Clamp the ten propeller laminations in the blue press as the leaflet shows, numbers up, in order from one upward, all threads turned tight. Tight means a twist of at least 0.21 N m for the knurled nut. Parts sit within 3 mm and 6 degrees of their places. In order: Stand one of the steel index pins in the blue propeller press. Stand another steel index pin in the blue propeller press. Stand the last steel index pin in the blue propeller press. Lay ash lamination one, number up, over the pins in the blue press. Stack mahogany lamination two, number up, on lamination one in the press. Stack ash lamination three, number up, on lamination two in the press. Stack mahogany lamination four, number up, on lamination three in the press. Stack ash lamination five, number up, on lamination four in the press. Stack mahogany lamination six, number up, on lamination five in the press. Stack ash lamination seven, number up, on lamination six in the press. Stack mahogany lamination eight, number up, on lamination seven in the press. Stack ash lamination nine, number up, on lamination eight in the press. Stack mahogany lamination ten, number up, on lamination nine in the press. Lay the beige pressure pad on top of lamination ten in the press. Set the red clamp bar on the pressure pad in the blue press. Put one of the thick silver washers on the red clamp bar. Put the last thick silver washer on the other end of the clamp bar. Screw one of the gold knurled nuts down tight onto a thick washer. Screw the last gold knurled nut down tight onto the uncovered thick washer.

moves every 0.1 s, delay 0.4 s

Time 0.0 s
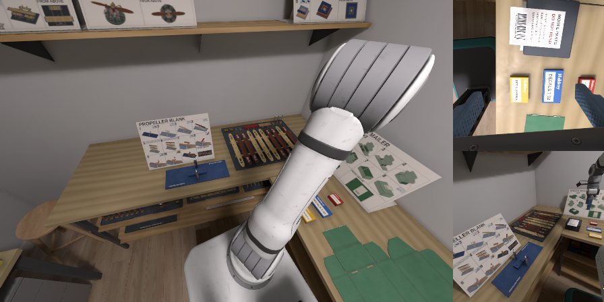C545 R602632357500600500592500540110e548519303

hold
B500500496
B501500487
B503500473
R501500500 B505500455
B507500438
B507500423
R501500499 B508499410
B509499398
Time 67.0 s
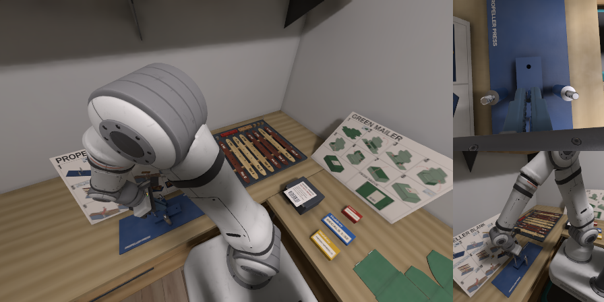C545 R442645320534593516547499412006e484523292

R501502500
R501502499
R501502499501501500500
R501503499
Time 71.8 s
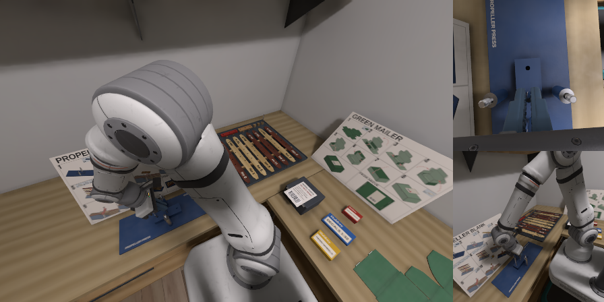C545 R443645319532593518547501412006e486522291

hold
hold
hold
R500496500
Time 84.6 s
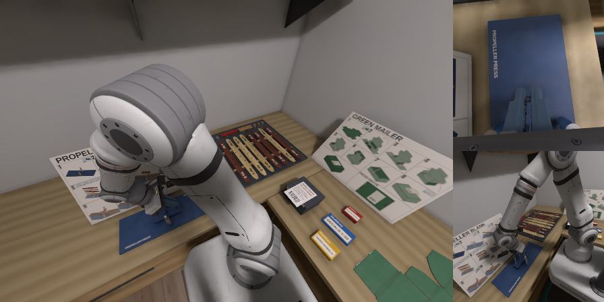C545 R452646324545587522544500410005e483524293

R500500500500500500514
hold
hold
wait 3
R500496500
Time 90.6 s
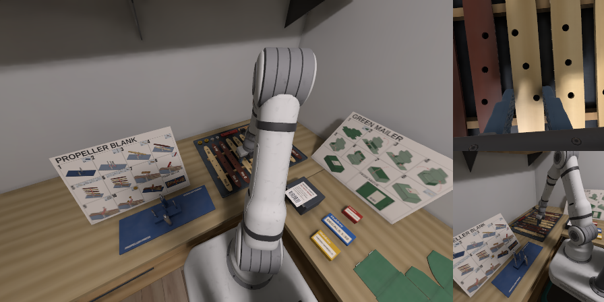C545 R529655392490597521590500544033e529524323

R455488464500525500500
R453490464500526500500
R453489463500527501500
R452488463499527501500
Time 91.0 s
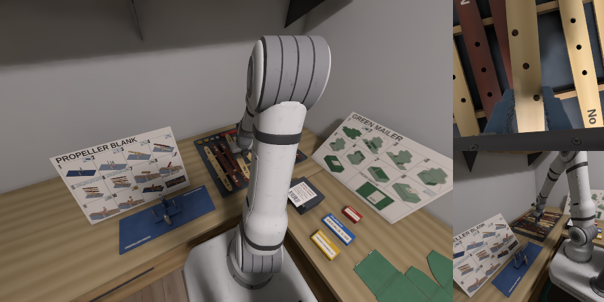C545 R517644383495597523597499523033e523518307

R451488461499528501500
R449488460499528501500
R449488459500529501500
R448489459500529501500
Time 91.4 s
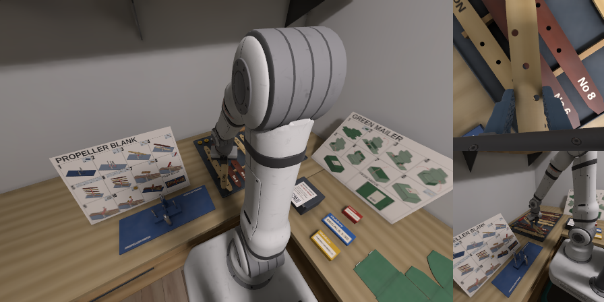C545 R498640368504597524599499487033e519515295

R448490459499529501500
R447492458499529501500
R448492458499529501500
R447491458499529500500
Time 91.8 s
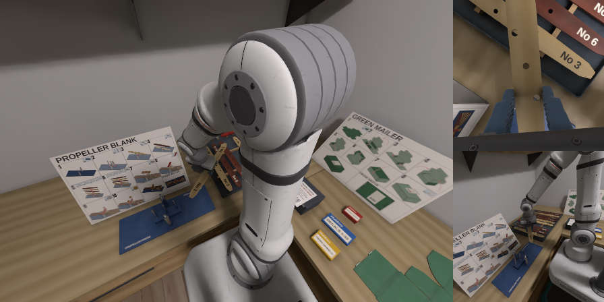C545 R478635352512597522587500451033e516515289

R447491458499529500500
R447492457499529501500
R451497460499526501500
R458506467499522501500
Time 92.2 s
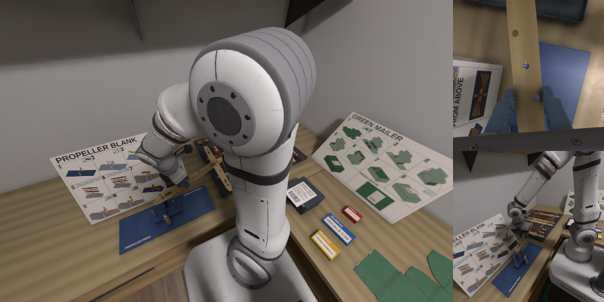C545 R457631336519597516561501421033e508516289

R470516477499516501500
R484522487499509501500
R494518495499504500500
R499510499499501500500
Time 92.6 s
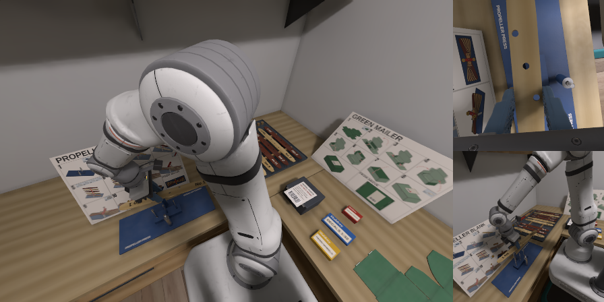C545 R436631319523597508527501404033e496519290

hold
hold
hold
R500499500501500498500
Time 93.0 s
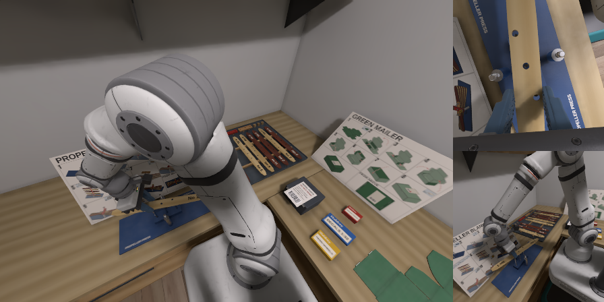C545 R434637317523597506522500402033e489521291

R500498500501500496500
hold
hold
hold
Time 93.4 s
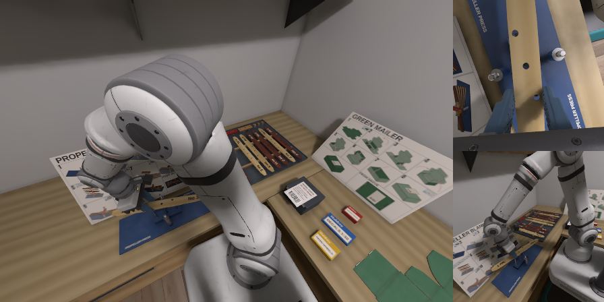C545 R434637317524597506522501402033e489521291

hold
R500502499
R500505499
R500506499
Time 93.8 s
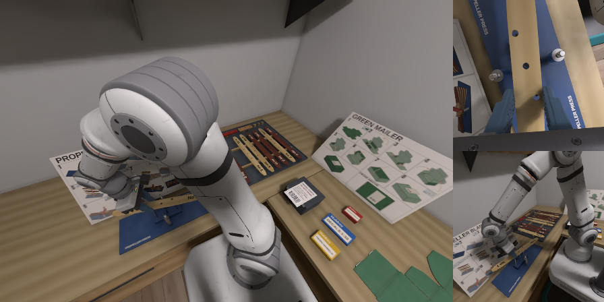C545 R434636317526596506522500403033e488522291

R500506500
R500506500
R500506500
R500506500
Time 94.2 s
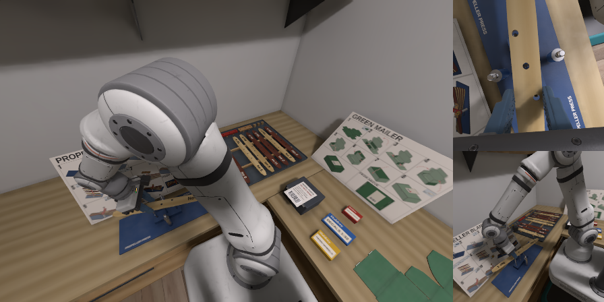C545 R434638317526596506522500403033e487522291

R500506500
R500506500
R500506500
R500506500
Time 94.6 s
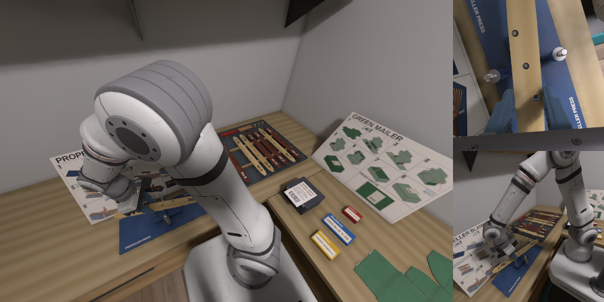C545 R434640317526596506522500403033e485523292

R500506500
R500506500
R500506500
R500506500
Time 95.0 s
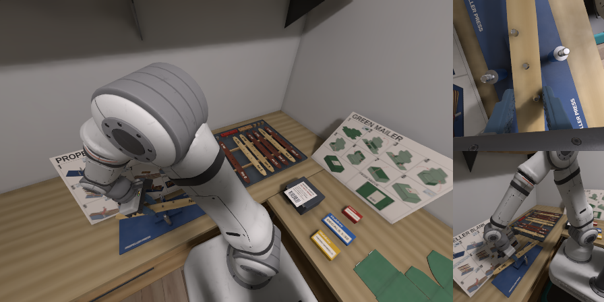C545 R434643317526596506522500403033e484523292

R500506500
R500505500
R500505500
R500506500
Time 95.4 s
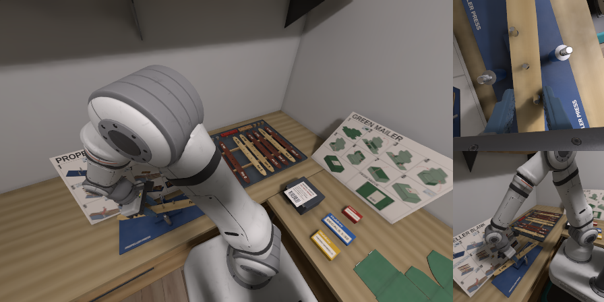C545 R434646317526596506522500403033e482524293

R500506500
R500506500
R500506500
R500506500
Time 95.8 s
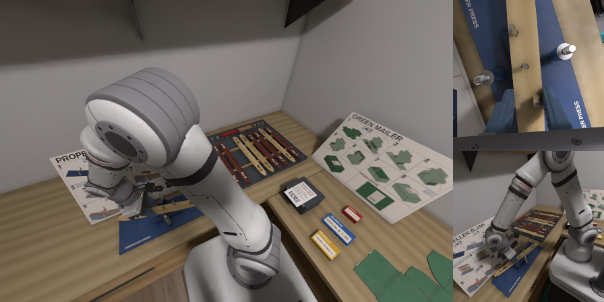C545 R434648317526596506522500403033e481525293

R500506500
R500506500
R500506500
R500506500
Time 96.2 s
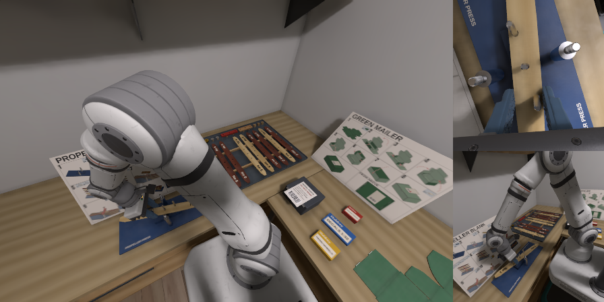C545 R434650317526596506522500403033e479526294

R500506500
R500506500
R500506500
R500506500
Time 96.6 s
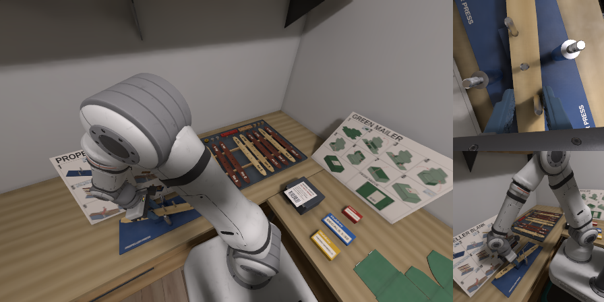C545 R434653317526596506522500403033e477527294

R500505500
hold
hold
R500500500
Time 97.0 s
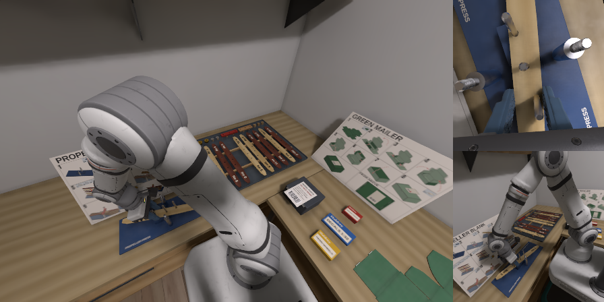C545 R434656317526596506522500403033e476528295

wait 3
R500500500500500500510
R500500500500500500507
hold
hold
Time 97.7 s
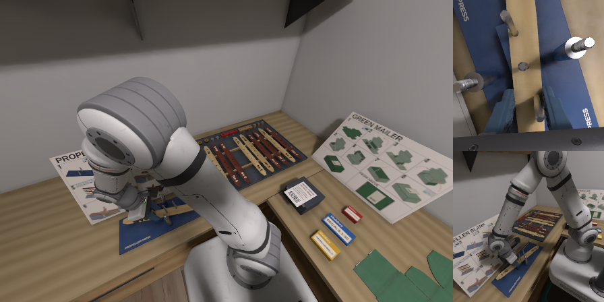C545 R434656317526596506522500403033e476528295

R500496500
R500488500
R500476500
R500461500
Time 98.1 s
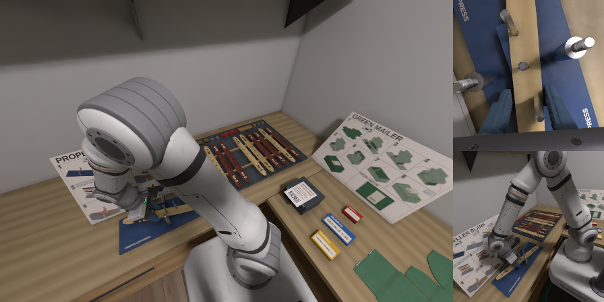C545 R434656317526596506522500403040e475528295

R503454502500498500500
R510457507500496500500
R522468516500491499500
R538480528500485499500
